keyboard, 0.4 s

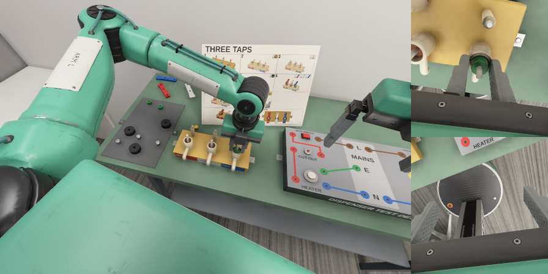R 286 256 166, 0 100 0, 90 0 -43, 110. L 102 464 315, -1 100 -1, 97 1 -25, 27. Base. Head 25 52. Camera 544, 0 79 61, 100 0 0

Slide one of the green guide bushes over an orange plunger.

L> r10
